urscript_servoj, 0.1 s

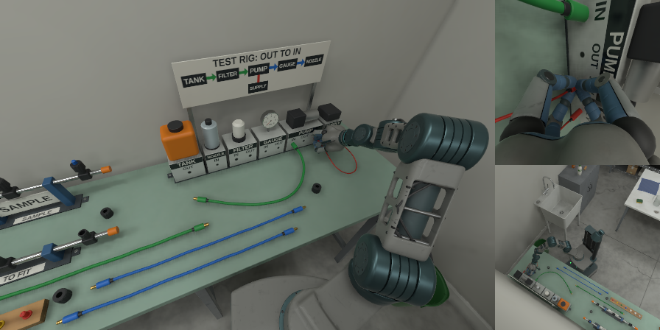R joints 63 -40 29 106 -30 3 18, 692 -196 53, 73 24 -64, 65 -53 54, 5, tips 0 -15 155, 7 0 153, 0 9 154, -18 0 157. Torso joints 504. Base. Head -4 47. Camera 19 157 636, 68 -4 -73, -7 -100 0
servoj([1.0946, -0.7008, 0.5036, 1.8425, -0.5268, 0.0518, 0.3114])
rq_move(248)
set_thumb([0.000, -0.015, 0.155])
set_index([0.007, 0.000, 0.153])
set_middle([0.000, 0.009, 0.154])
set_ring([-0.018, 0.000, 0.157])
set_torso([0.504])
set_base([0.000, 0.000, 0.0000])
set_head([-0.0665, 0.8217])

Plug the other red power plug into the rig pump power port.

servoj([1.0759, -0.6945, 0.5179, 1.8192, -0.5225, 0.0563, 0.3208])
rq_move(255)
set_thumb([0.000, 0.018, 0.129])
set_index([-0.036, 0.000, 0.105])
set_middle([0.000, -0.035, 0.106])
set_ring([0.035, 0.000, 0.102])
set_base([0.000, 0.000, -0.0004])
